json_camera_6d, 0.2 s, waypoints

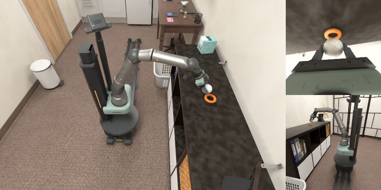R 431 -43 1011, 62 63 47, 28 -73 63, 63. Base. Camera 1603, 0 -65 -76
{"arm": {"position": [0.431, -0.043, 1.011], "rotation": [-0.738, 0.256, 0.624, 0.276, -0.729, 0.626], "gripper": 0.063}, "base": [0.000, 0.000, 0.000]}

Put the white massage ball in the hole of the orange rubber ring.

{"arm": {"position": [0.463, -0.023, 1.020], "rotation": [-0.737, 0.252, 0.628, 0.284, -0.727, 0.625], "gripper": 0.053}, "base": [0.000, 0.000, 0.000]}
